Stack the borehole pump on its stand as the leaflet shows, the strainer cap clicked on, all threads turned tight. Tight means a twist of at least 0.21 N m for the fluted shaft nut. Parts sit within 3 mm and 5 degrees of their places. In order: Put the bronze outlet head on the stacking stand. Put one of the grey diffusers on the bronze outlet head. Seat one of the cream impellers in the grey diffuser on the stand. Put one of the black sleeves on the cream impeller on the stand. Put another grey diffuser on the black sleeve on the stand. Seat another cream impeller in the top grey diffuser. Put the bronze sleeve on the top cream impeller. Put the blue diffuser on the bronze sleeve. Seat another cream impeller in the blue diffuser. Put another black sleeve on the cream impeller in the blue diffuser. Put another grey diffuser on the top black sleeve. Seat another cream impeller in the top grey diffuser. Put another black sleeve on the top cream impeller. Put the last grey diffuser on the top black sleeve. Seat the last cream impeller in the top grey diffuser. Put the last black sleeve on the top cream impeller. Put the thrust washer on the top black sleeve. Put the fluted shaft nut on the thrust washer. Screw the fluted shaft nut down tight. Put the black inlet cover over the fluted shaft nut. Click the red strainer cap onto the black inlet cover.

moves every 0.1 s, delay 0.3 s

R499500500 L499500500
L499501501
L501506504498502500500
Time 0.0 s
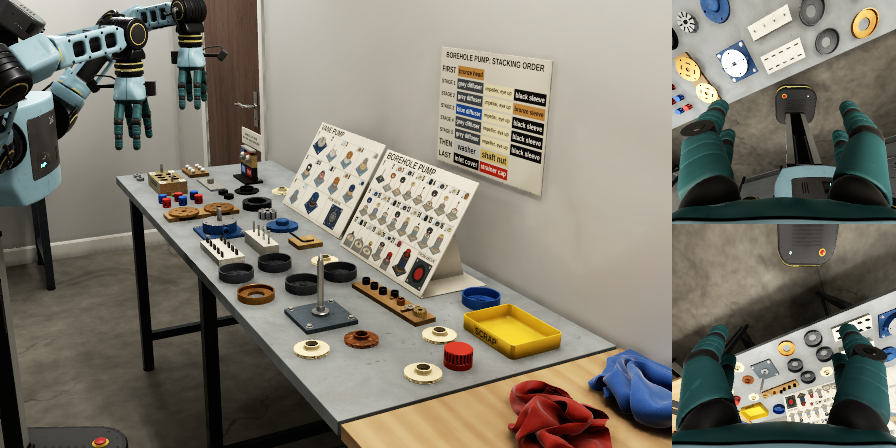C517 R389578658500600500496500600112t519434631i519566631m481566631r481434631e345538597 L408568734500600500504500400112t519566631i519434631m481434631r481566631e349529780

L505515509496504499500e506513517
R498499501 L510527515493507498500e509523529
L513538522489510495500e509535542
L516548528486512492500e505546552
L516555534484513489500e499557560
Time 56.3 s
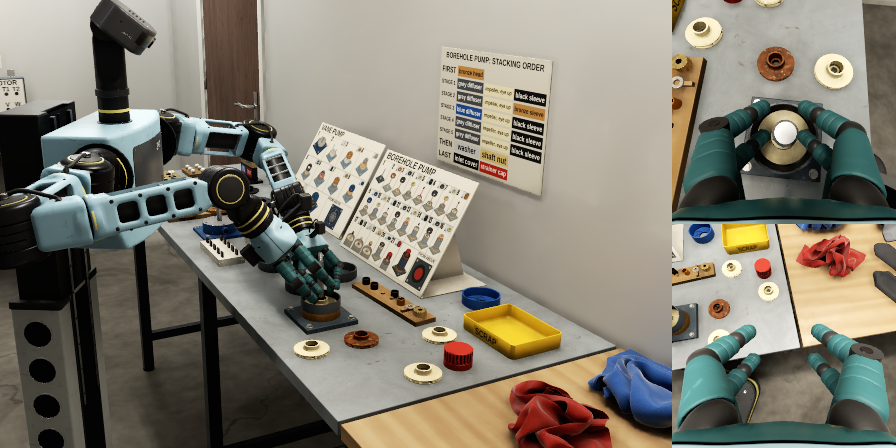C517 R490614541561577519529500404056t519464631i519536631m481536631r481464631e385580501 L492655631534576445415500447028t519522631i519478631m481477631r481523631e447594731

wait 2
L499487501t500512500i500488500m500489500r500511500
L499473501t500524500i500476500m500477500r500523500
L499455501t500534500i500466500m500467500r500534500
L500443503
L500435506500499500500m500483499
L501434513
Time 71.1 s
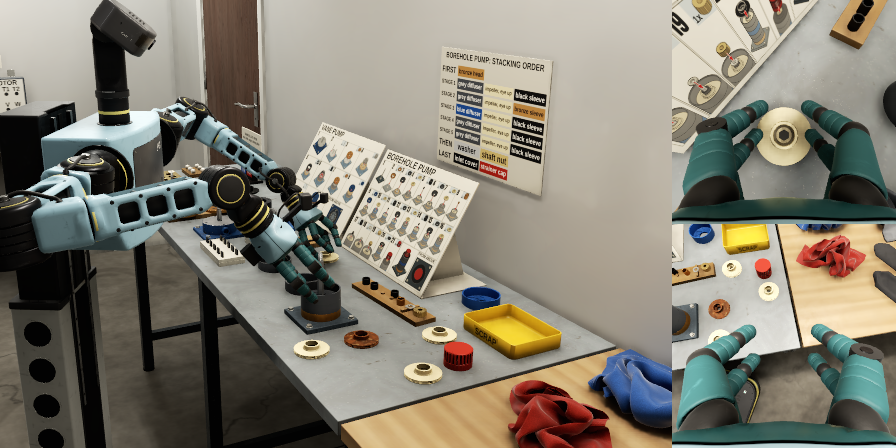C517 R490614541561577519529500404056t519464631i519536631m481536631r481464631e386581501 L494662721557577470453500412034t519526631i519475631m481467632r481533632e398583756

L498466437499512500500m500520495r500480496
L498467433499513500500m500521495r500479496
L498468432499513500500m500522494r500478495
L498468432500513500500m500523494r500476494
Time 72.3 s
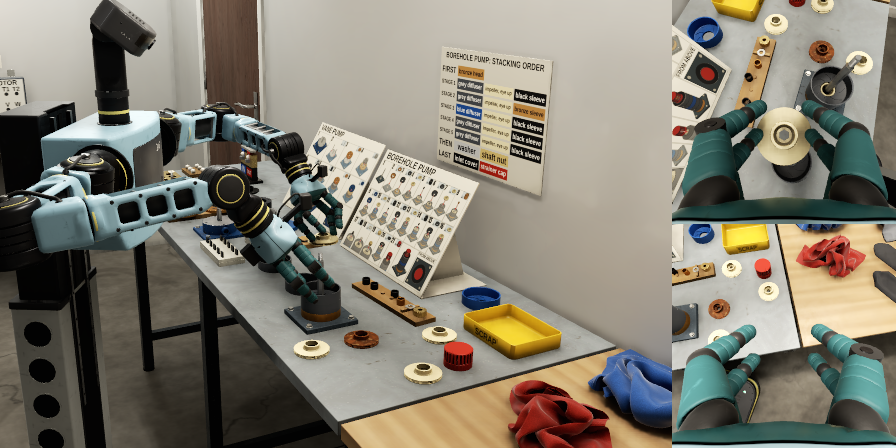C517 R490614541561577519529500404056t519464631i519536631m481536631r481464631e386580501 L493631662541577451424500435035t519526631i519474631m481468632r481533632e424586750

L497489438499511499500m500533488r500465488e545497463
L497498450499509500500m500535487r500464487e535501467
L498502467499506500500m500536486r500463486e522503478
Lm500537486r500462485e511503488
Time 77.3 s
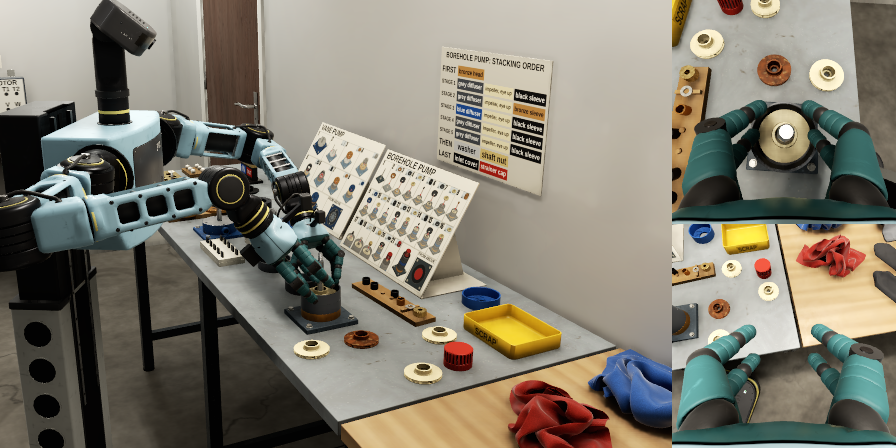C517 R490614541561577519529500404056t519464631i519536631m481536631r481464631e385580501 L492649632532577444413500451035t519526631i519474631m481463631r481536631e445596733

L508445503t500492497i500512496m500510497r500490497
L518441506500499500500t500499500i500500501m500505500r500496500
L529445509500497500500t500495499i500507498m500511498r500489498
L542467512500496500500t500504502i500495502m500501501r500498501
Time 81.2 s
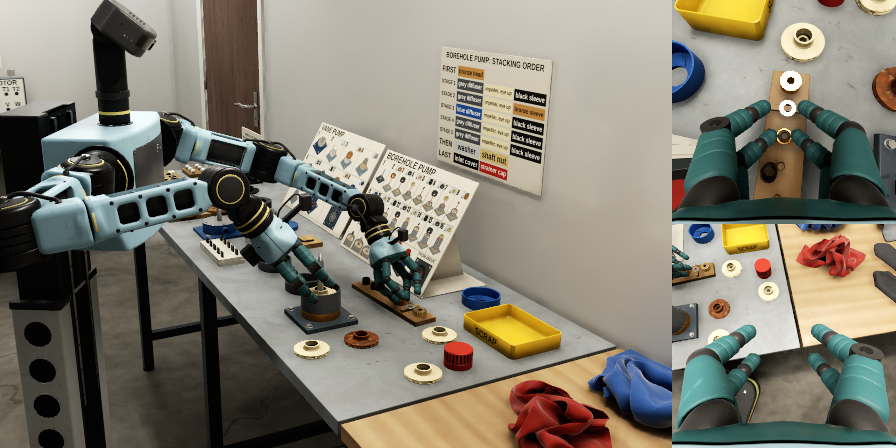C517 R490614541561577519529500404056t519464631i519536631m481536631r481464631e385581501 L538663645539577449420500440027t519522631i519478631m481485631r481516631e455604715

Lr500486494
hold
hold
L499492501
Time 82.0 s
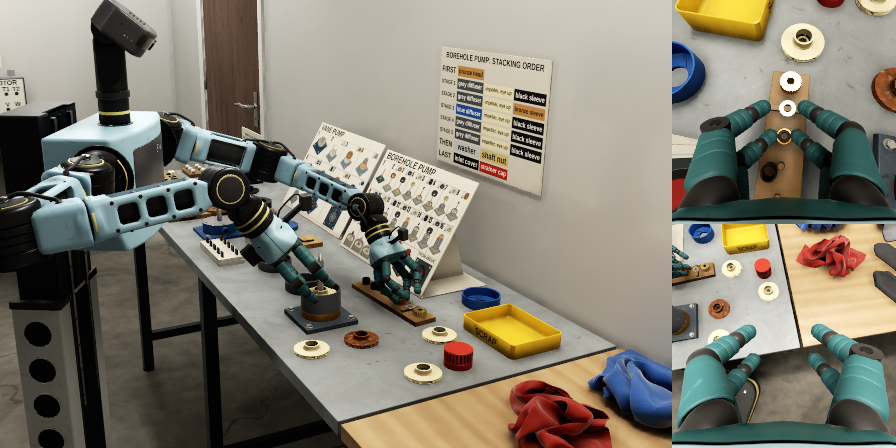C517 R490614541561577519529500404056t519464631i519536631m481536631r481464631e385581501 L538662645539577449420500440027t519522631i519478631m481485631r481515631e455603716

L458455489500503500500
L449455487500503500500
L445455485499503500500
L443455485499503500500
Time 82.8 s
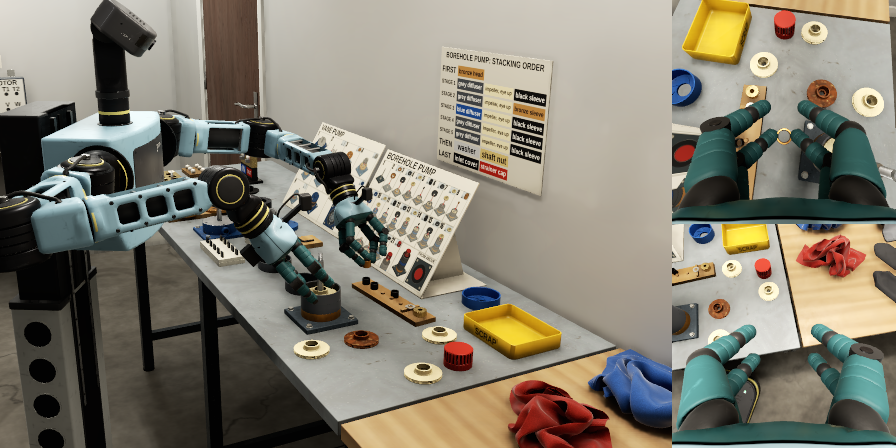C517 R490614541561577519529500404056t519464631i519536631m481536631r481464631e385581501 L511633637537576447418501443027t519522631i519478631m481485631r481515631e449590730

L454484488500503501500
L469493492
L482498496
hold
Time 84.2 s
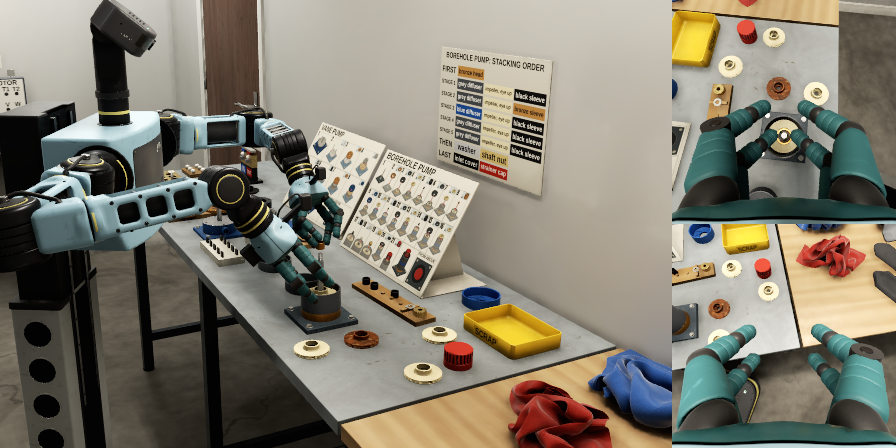C517 R490614541561577519529500404056t519464631i519536631m481536631r481464631e386581501 L492627632534577446415500447027t519522631i519478631m481485631r481515631e446586733

L499520500
L499526501
L499532501
L499536501
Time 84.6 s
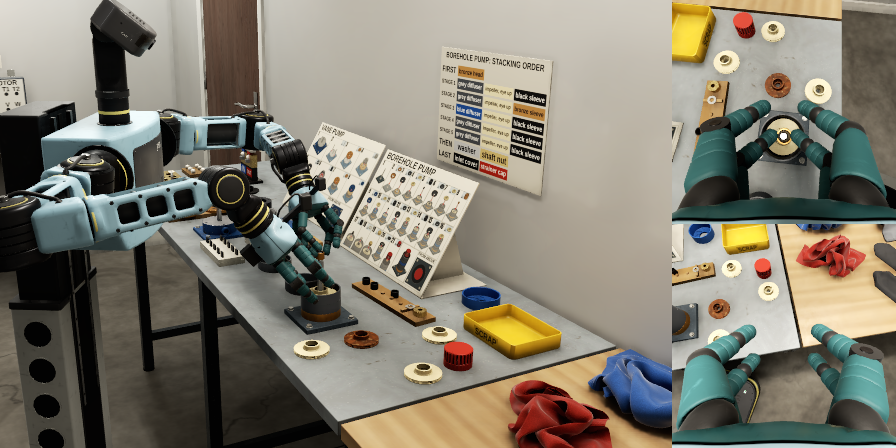C517 R490614541561577519529500404056t519464631i519536631m481536631r481464631e385581501 L492633631534577446415500447027t519522631i519478631m481485631r481515631e447589733

L499537501
L498531501
L498523501
L499513501
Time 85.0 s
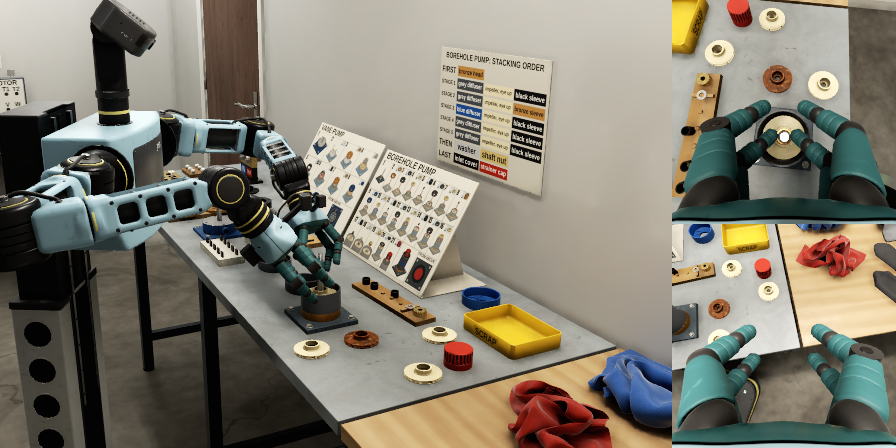C517 R490614541561577519529500404056t519464631i519536631m481536631r481464631e385581501 L492643631534577446415500447027t519522631i519478631m481485631r481515631e446593732

hold
L499502501
hold
hold
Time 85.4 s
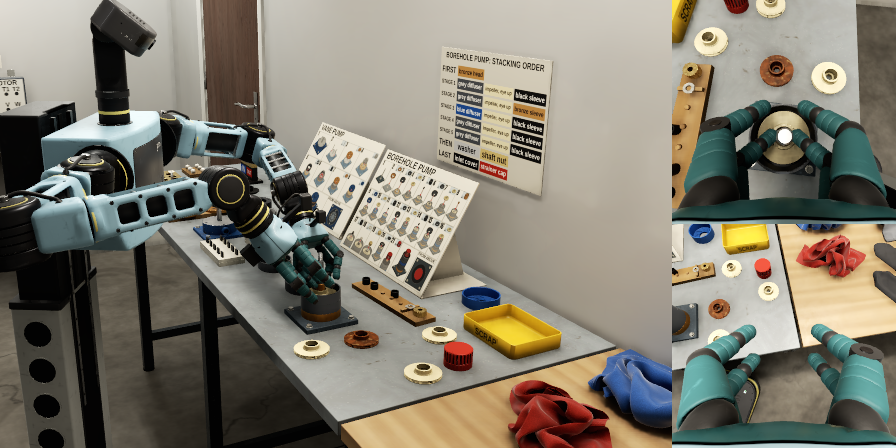C517 R490614541561577519529500404056t519464631i519536631m481536631r481464631e385581501 L492649631534577446415500447027t519522631i519478631m481485631r481515631e446596732

hold
Lm500491500r500509500
Lm500492499r500508499
hold
Lm500493500r500506500
Lm500498500r500502500
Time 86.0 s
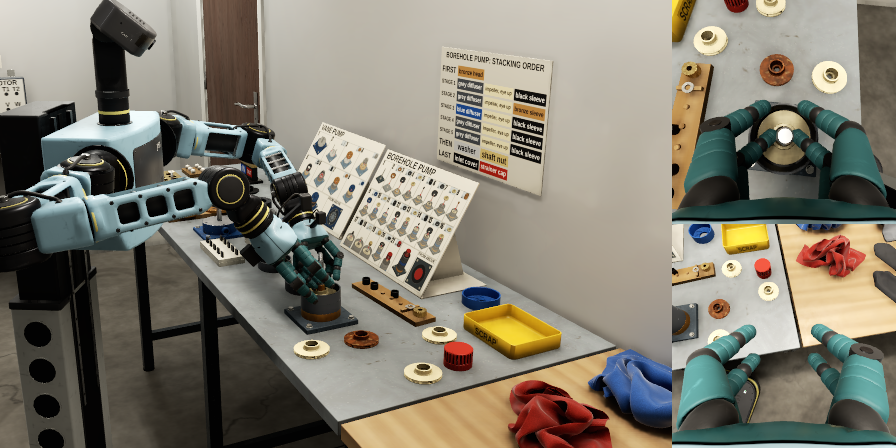C517 R490614541561577519529500404056t519464631i519536631m481536631r481464631e385581501 L492650631534577446415500447027t519522631i519478631m481483631r481518631e446596732

Lm500500501r500500501
hold
hold
Lr500499500
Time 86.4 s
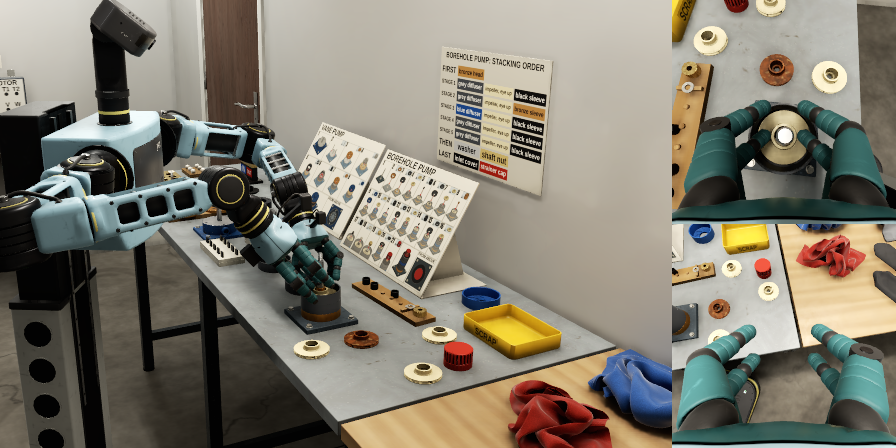C517 R490614541561577519529500404056t519464631i519536631m481536631r481464631e385581501 L492650631534577446415500447027t519522631i519478631m481478631r481523631e446596732

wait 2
L499486500
L499471500
L499453500
L499441501
L499440501e502475502
L499448501e502476501
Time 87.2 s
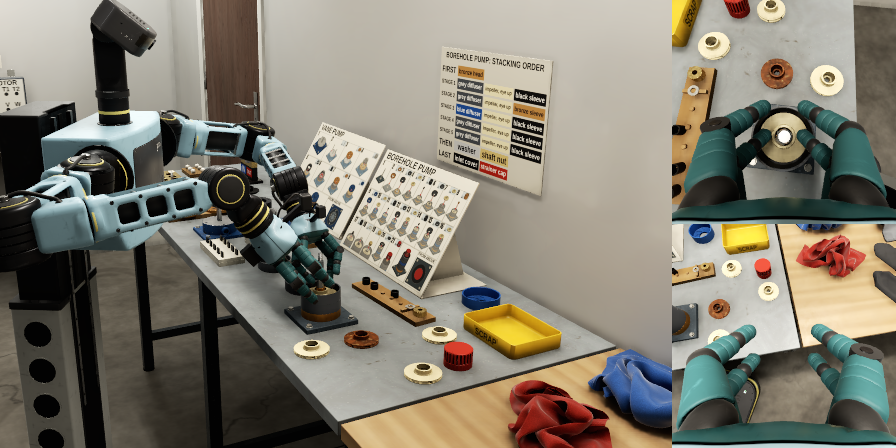C517 R490614541561577519529500404056t519464631i519536631m481536631r481464631e385581501 L492640631534577446415500447027t519522631i519478631m481478631r481523631e446593733

L499465500
L498481500
hold
hold
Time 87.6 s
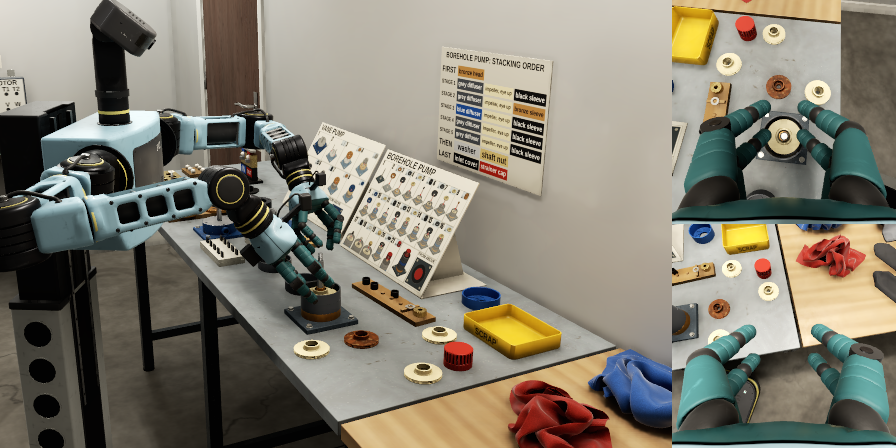C517 R490614541561577519529500404056t519464631i519536631m481536631r481464631e385581501 L492626631534577446415500447027t519522631i519478631m481478631r481523631e447586733

hold
hold
hold
B502495500
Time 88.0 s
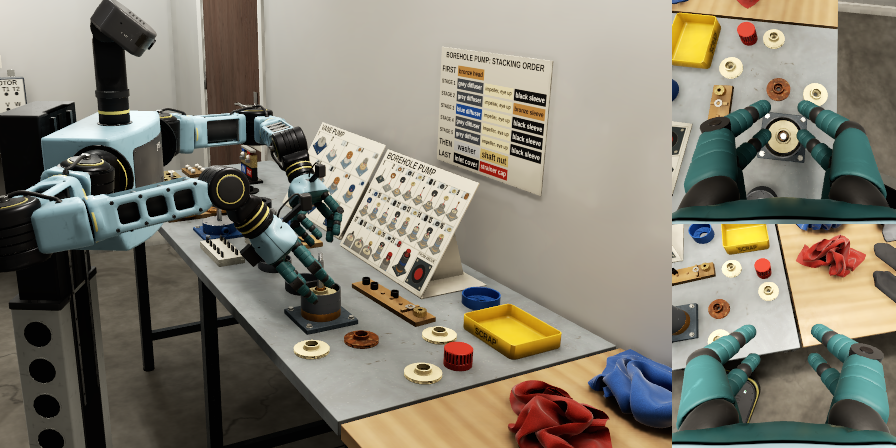C517 R490614541561577519529500404056t519464631i519536631m481536631r481464631e385581501 L492624631534577446415500447027t519522631i519478631m481478631r481523631e447585733

B507488500
B512479500
B516471499
B520463499
B524456499
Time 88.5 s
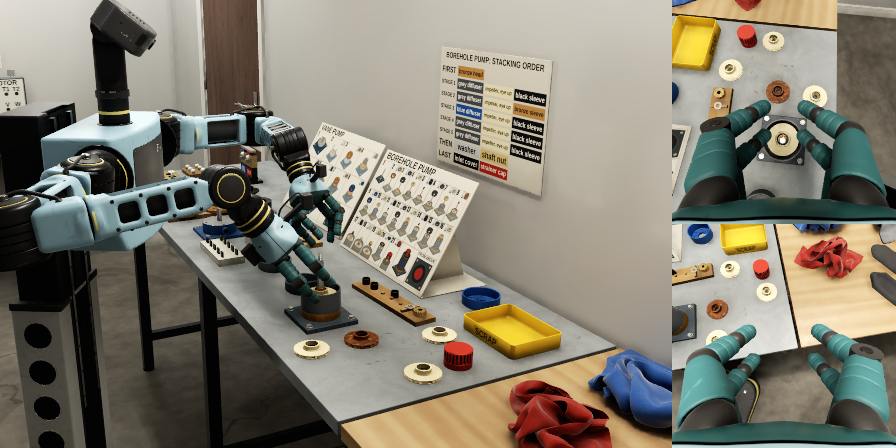C517 R492613537562577518529500404056t519464631i519536631m481536631r481464631e388581496 L494624627534577445415500447027t519522631i519478631m481478631r481523631e449585728

B527451500
B529447500
B531444499
B532442499
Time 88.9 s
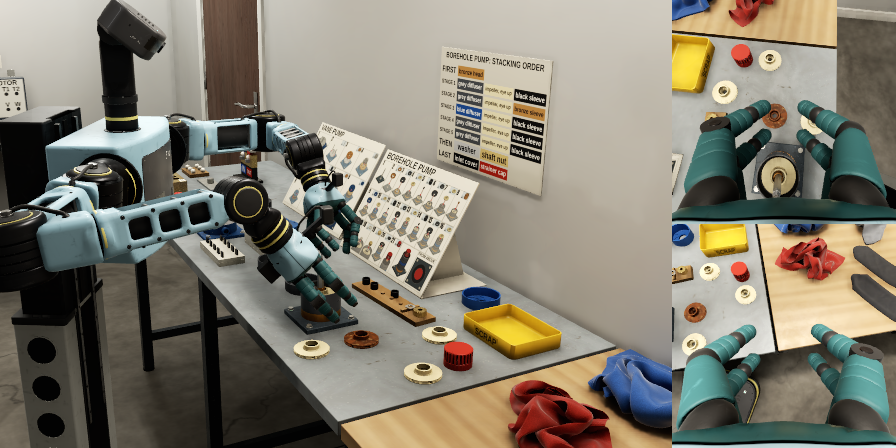C517 R501614517561577519529500404056t519464631i519536631m481536631r481464631e397581477 L504624607534577446415500447027t519522631i519478631m481478631r481523631e459585709

B532441499
B532441499
B531443499
B529447500
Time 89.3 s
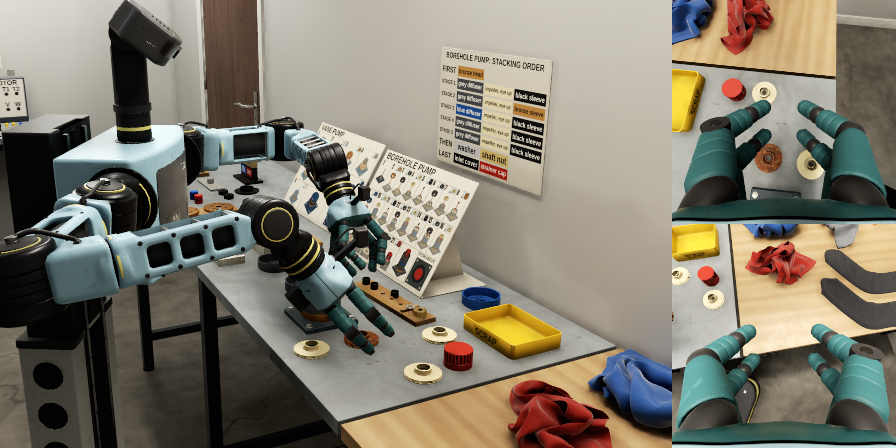C517 R514614490561577519529500404056t519464631i519536631m481536631r481464631e409581451 L516624581534577446415500447027t519522631i519478631m481478631r481523631e471585682

B526451500
B524457499
B520463499
B516471500
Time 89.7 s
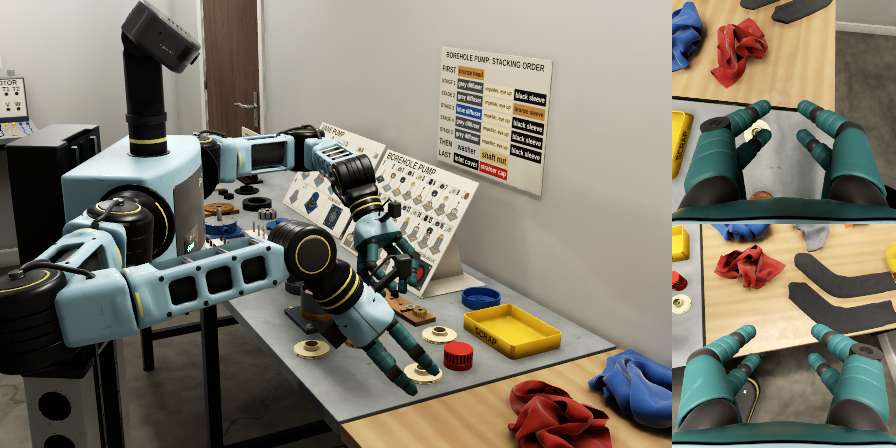C517 R525614465561577519528500404056t519464631i519536631m481536631r481464631e420581426 L528624555534577446415500447027t519522631i519478631m481478631r481523631e483585658

B512479500
B507487500
hold
hold
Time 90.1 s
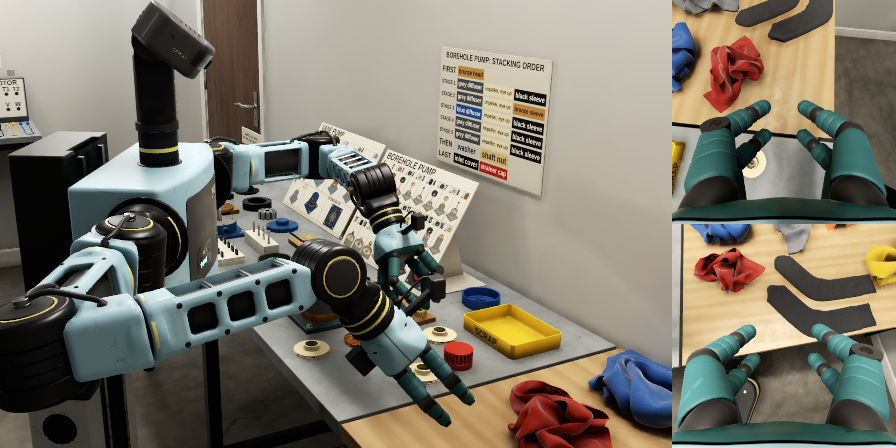C517 R531614451561577519528501404056t519464631i519536631m481536631r481464631e427581412 L535624541533577446415500447027t519522631i519478631m481478631r481523631e490585644

hold
hold
hold
hold
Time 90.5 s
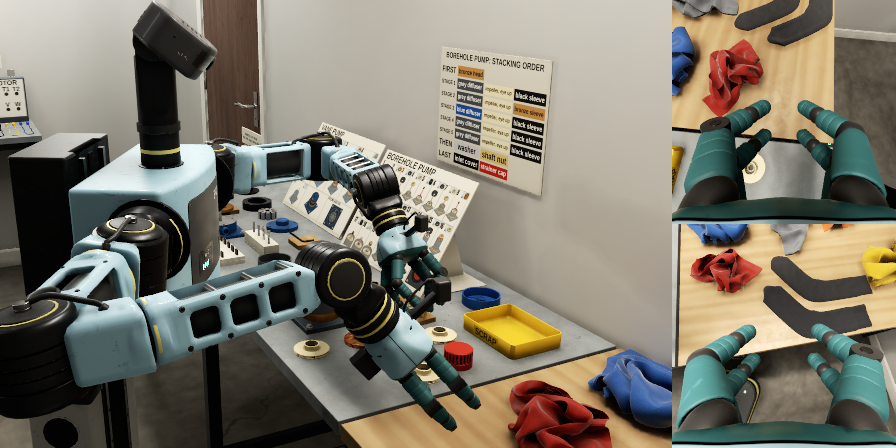C517 R531613451562577518528500404056t519464631i519536631m481536631r481464631e427581411 L535624541534577445415500447027t519522631i519478631m481478631r481523631e490585643

hold
hold
hold
hold
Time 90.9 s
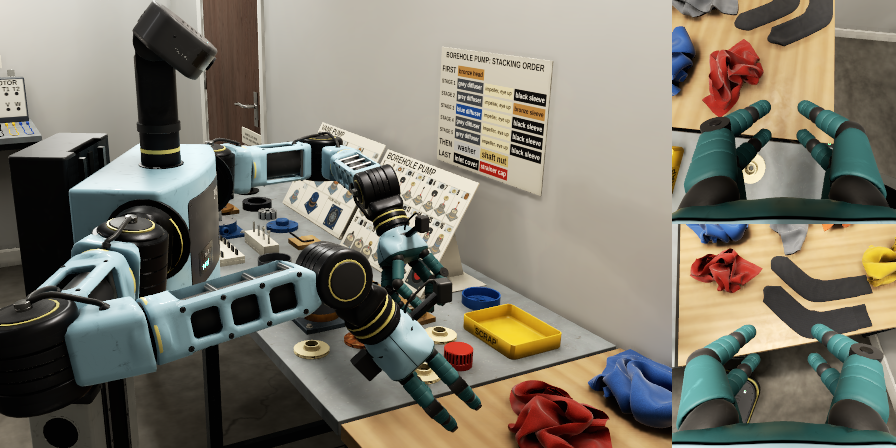C517 R532614450561577518528500404056t519464631i519536631m481536631r481464631e427581411 L535624540533577446415500447027t519522631i519478631m481478631r481523631e490585643

hold
L504503512500497500500t500507500i500493500m500494500r500506500
L509506524500494500500t500519500i500481500m500482500r500518500
L516511540500490500500t500530500i500470500m500471500r500529500
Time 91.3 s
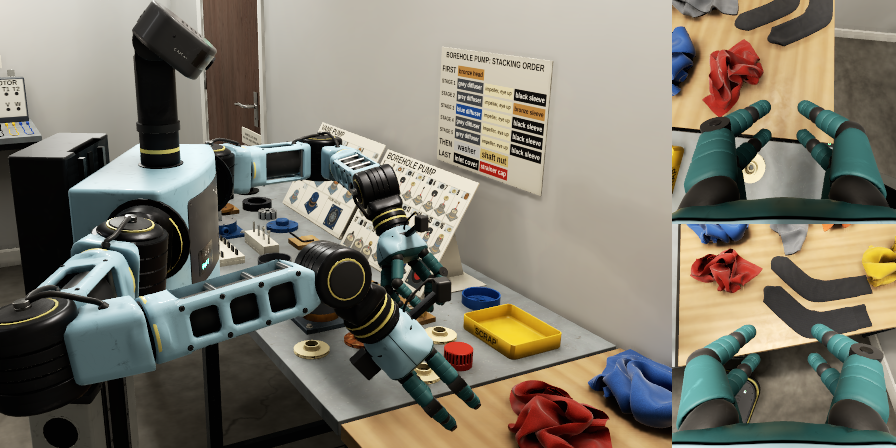C517 R532614450562577518528500404056t519464631i519536631m481536631r481464631e427581411 L535624541534577446415500447027t519522631i519478631m481478631r481523631e490585643

L522514552500486500500t500529500i500469500m500470500r500530500
L525517560500484500500t500519499
L527518563500483500500
L527518564500483500500m500495499
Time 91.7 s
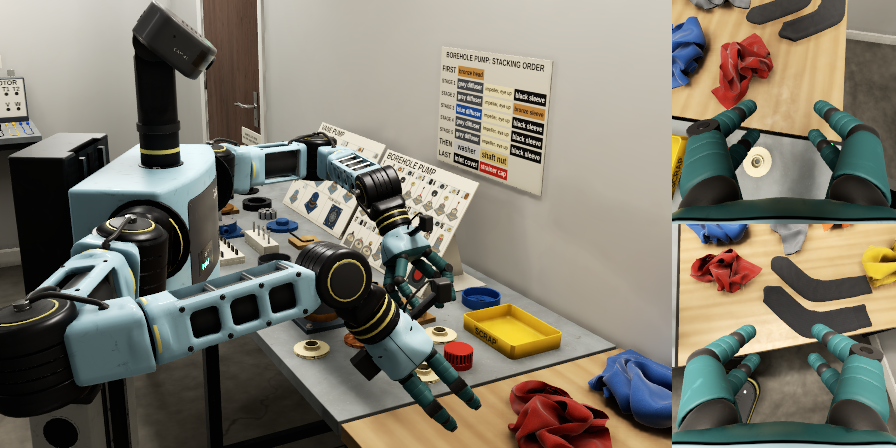C517 R532614450562577518528500404056t519464631i519536631m481536631r481464631e427581411 L540627550538577449420500440080t519549632i519453632m481454632r481547632e485586648

L528518565501483499500
L528518565501482499500
L527518565501482500500
L527518565500482500500
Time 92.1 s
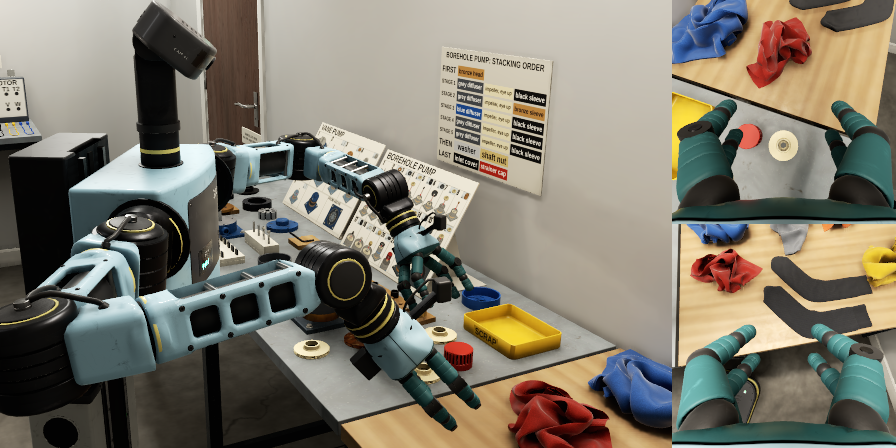C517 R532614450562577518528500404056t519464631i519536631m481536631r481464631e427581411 L549633570547577456432499426099t519558631i519442632m481442631r481558631e476587655

L527518565500483500500
L527518565501483500500e489498506
L527518565501482499500
L527518565501482499500
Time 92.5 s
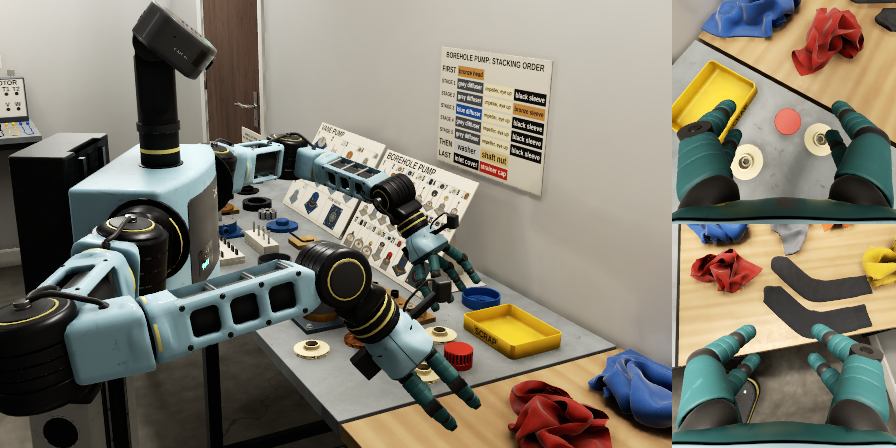C517 R532614450562577518528500404056t519464631i519536631m481536631r481464631e427581411 L558639591554577466448499415099t519558631i519442632m481442631r481558631e469588659

L527518565501482499500
L527518565501483500500
L527518565500483500500
L528518564500482500500
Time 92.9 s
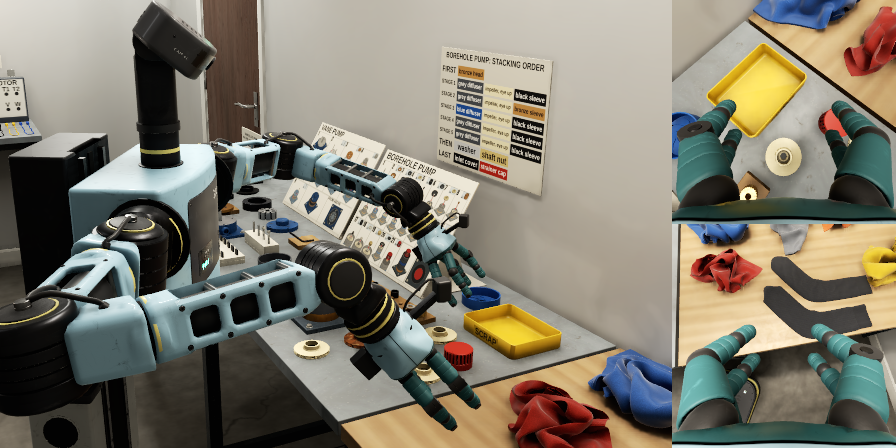C517 R532614450562577518528500404056t519464631i519536631m481536631r481464631e427581411 L567645612560577477465500406100t519558631i519442632m481442631r481558631e467588660

L527518565501482499500
L527518564501482499500
L526517562501483499500
L523515554501485500500
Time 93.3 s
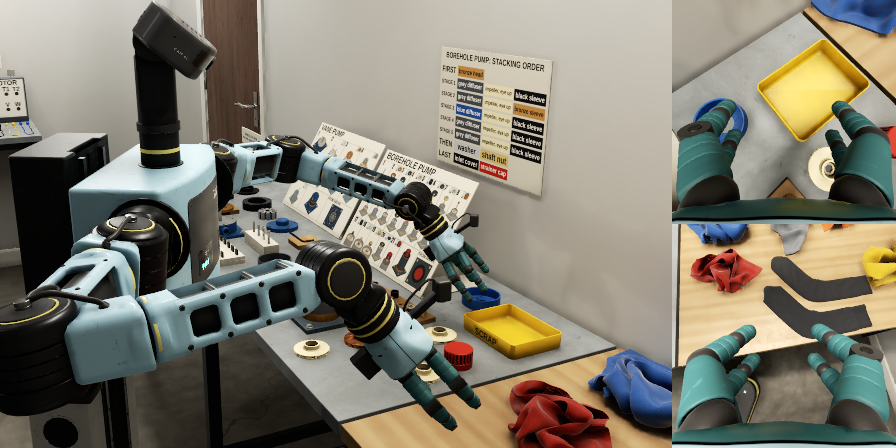C517 R532614450562577518528500404056t519464631i519536631m481536631r481464631e427581411 L578651635563577490485499401100t519558631i519442632m481442631r481558631e470590658

L518512544501487500500
L512508529
hold
L502500505500498499500
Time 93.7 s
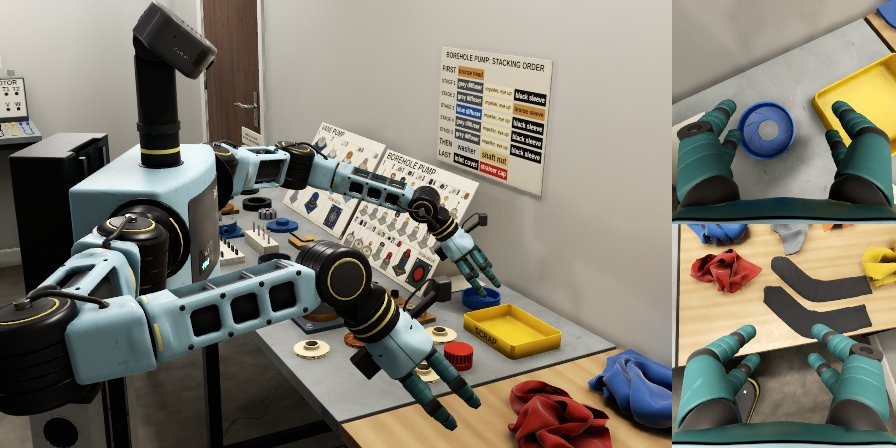C517 R532614451562577518528500404056t519464631i519536631m481536631r481464631e427581411 L584656651564577499500500400100t519558631i519442632m481442631r481558631e475593655

hold
L499499500
hold
hold
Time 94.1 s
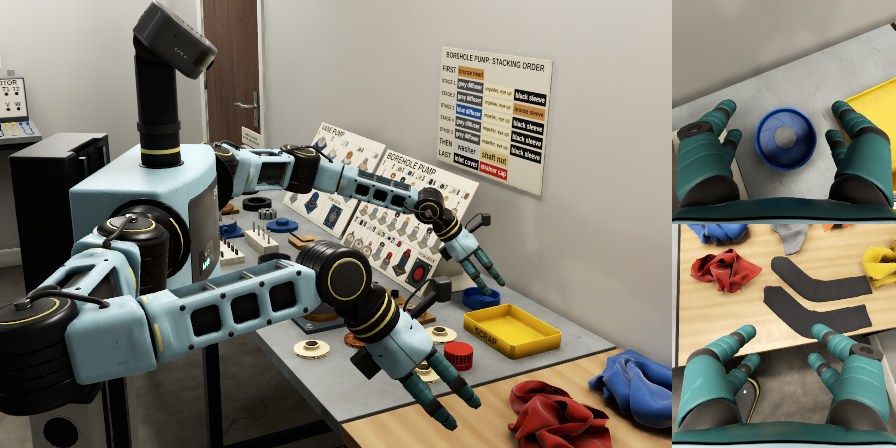C517 R532614450562577518528500404056t519464631i519536631m481536631r481464631e427581411 L586657655564577502504500400100t519558631i519442632m481442631r481558631e477594654

hold
L499499499
L499499498
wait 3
L498504499500496500500
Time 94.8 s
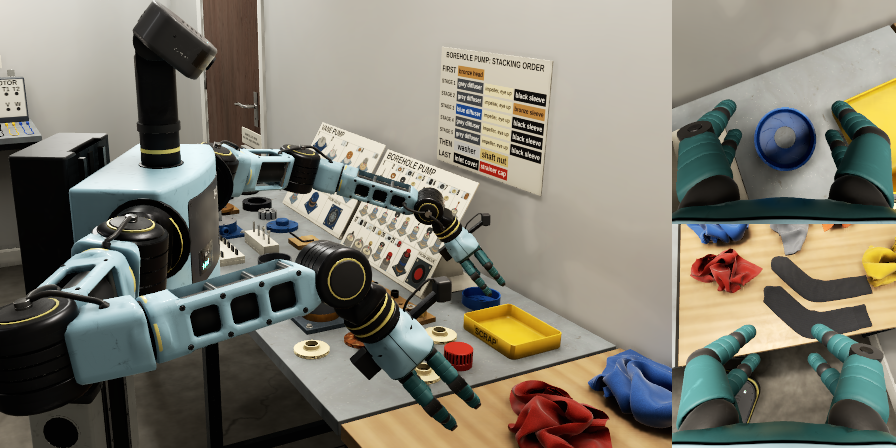C517 R532614451562577518528500404056t519464631i519536631m481536631r481464631e427581411 L586657655564577502504500400100t519558631i519442632m481442631r481558631e477594654

L498509499500493500500e505499497
L497516499500493500500
L498519499500494500500
L498519499
L499516499
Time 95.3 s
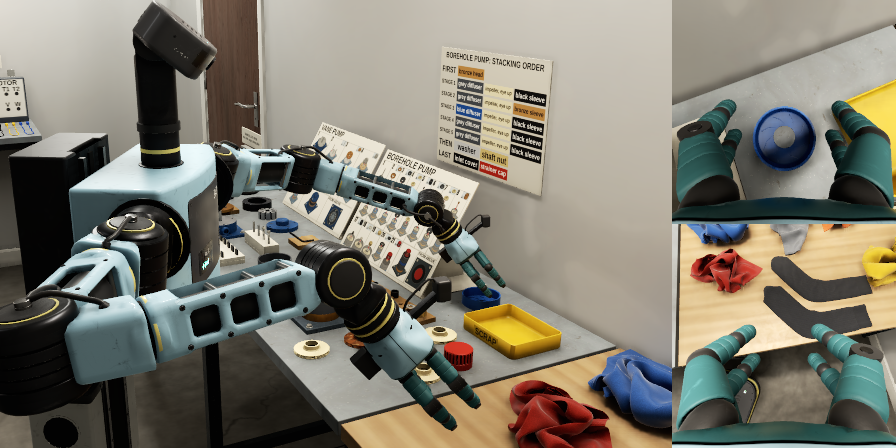C517 R532614451562577518528500404056t519464631i519536631m481536631r481464631e427580411 L586659655564577505508500400100t519558631i519442632m481442631r481558631e477594653

L499510500
hold
hold
hold
